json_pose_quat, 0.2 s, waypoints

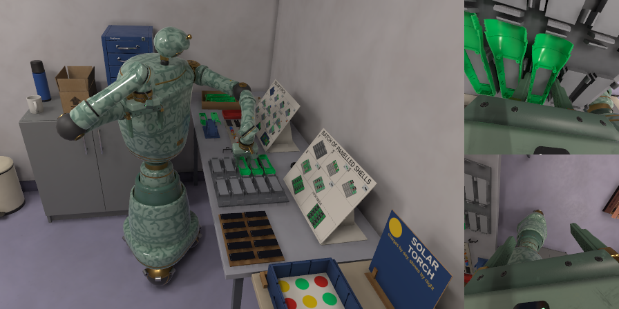R 238 -364 317, 1 1 -100, -43 -90 -1, 110. L 492 9 39, -14 21 -97, -82 -57 0, 41. Base. Camera 965 -1279 895, -33 80 -51, 91 41 6
{"right": {"position": [0.238, -0.364, 0.317], "rotation": [0.005, -0.975, 0.220, -0.006], "gripper": 0.110}, "left": {"position": [0.492, 0.009, 0.039], "rotation": [0.059, -0.880, 0.458, 0.112], "gripper": 0.041}, "base": [0.000, 0.000, 0.000]}

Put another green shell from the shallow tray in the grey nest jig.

{"left": {"position": [0.492, 0.008, 0.037], "rotation": [0.058, -0.880, 0.458, 0.111], "gripper": 0.035}}
